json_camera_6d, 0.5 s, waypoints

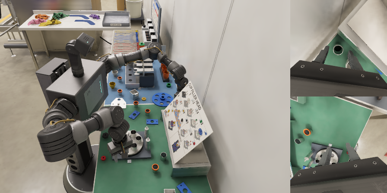R -119 300 968, -3 77 64, -84 32 -43, 46. L 279 76 1471, 11 88 45, -83 34 -45, 60. Base. Camera 1869, 3 -77 -64
{"right": {"position": [-0.119, 0.300, 0.968], "rotation": [0.536, 0.553, -0.638, -0.844, 0.320, -0.431], "gripper": 0.046}, "left": {"position": [0.279, 0.076, 1.471], "rotation": [0.550, 0.325, -0.769, -0.827, 0.337, -0.450], "gripper": 0.060}, "base": [0.000, 0.000, 0.000]}

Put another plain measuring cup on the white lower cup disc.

{"right": {"position": [-0.119, 0.300, 0.968], "rotation": [0.536, 0.553, -0.638, -0.844, 0.320, -0.431], "gripper": 0.046}, "left": {"position": [0.277, 0.107, 1.497], "rotation": [0.551, 0.325, -0.769, -0.827, 0.337, -0.450], "gripper": 0.060}, "base": [0.000, 0.000, 0.000]}
